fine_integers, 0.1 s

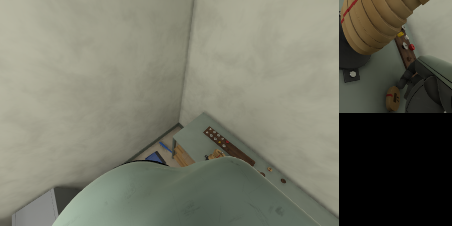R -82 -549 4, -24 -18 -96, 59 -80 0, 33, tips 20 20 132, 21 92 134, 8 53 89, -13 48 80. Base. Head -40 54. Camera 87 -47 1020, 46 -38 -80, -64 -77 0
-8158,-54918,421,28646,9429,-4318,3267,2009,2037,13249,2105,9176,13377,787,5252,8936,-1343,4835,7975,0,0,0,-6909,9357

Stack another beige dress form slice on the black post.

-8163,-54925,-95,28672,9450,-4331,2254,2209,2837,12849,2205,8376,12977,788,5254,8950,-1348,4906,7936,-4,0,-2,-6909,9357
